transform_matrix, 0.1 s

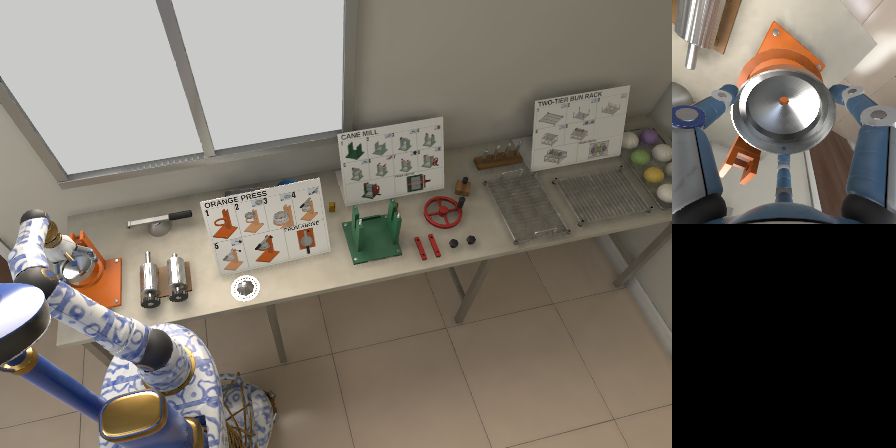R 462 258 196, 1 -1 -100, -7 100 -1, 108, tips 0 -63 147, 54 31 146, -53 30 146. Base. Camera -541 -364 1621, 55 -14 -83, -25 -97 0
matrix: -0.998 -0.066 0.012 0.462 -0.066 0.998 -0.013 0.258 -0.011 -0.014 -1.000 0.196; gripper: 0.108; thumb: 0.000 -0.063 0.147; index: 0.054 0.031 0.146; middle: -0.053 0.030 0.146
base: 0.000 0.000 0.000

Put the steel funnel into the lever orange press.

matrix: -0.998 -0.066 0.012 0.461 -0.066 0.998 -0.013 0.253 -0.011 -0.014 -1.000 0.194; gripper: 0.093; thumb: 0.000 -0.047 0.147; index: 0.030 0.019 0.145; middle: -0.028 0.019 0.145
